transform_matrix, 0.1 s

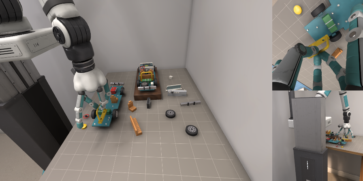R 401 -203 120, 0 1 -100, 99 -10 0, 5, tips 0 -9 145, 96 -31 143, 7 9 146, -7 9 146, -90 -29 145. Base. Camera 571 -560 406, -6 84 -55, 99 0 -11
matrix: 0.104 0.995 -0.002 0.401 0.995 -0.104 0.012 -0.203 0.012 -0.003 -1.000 0.120; gripper: 0.005; thumb: 0.000 -0.009 0.145; index: 0.096 -0.031 0.143; middle: 0.007 0.009 0.146; ring: -0.007 0.009 0.146; little: -0.090 -0.029 0.145
base: 0.000 0.000 0.000

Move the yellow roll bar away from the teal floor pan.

matrix: 0.052 0.999 -0.002 0.415 0.999 -0.052 0.004 -0.256 0.004 -0.002 -1.000 0.111; gripper: 0.000; thumb: 0.000 -0.006 0.142; index: 0.100 -0.033 0.140; middle: 0.004 0.006 0.143; ring: -0.004 0.005 0.143; little: -0.089 -0.029 0.145
